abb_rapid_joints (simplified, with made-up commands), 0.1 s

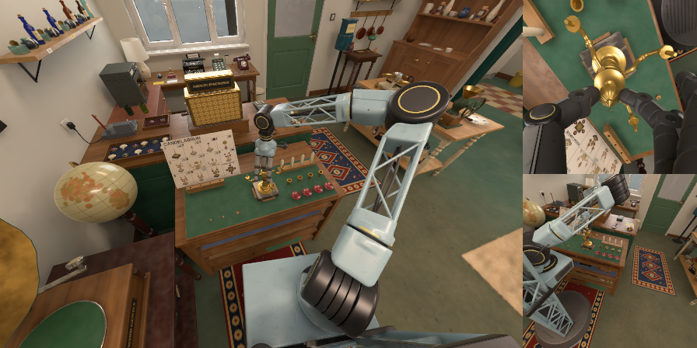R joints 45 57 79 112 -62 71 -101, 647 79 246, -1 -2 -100, -94 35 1, 24, tips 0 -26 176, 30 95 176, 0 22 178, -30 102 174. Torso joints 536. Base. Head -8 49. Camera 18 192 910, 65 -9 -75, -14 -99 0
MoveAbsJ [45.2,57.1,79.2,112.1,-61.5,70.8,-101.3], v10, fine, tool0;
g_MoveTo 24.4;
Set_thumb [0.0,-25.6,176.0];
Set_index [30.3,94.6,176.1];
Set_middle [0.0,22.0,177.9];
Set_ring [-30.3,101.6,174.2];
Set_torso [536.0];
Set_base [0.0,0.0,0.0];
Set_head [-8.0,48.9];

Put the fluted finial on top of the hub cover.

MoveAbsJ [45.1,56.2,78.5,112.3,-61.0,69.8,-97.0], v40, fine, tool0;
g_MoveTo 9.5;
Set_thumb [0.0,-16.0,172.8];
Set_index [30.3,94.6,176.0];
Set_middle [0.0,7.8,173.1];
Set_ring [-30.3,107.5,169.7];
Set_head [-8.1,48.9];
